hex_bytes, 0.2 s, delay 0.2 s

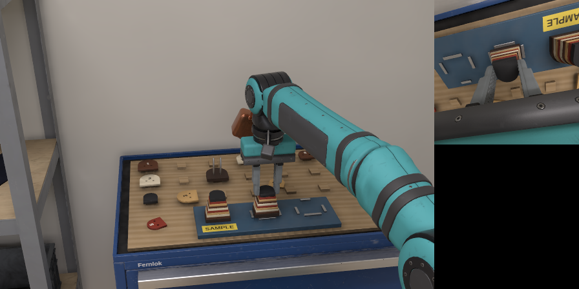R 103 615 1034, 0 100 0, -99 0 -13, 34. Base. Camera 705, 0 44 90, 100 1 0

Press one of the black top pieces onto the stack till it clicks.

8018027FA800800800981800800800
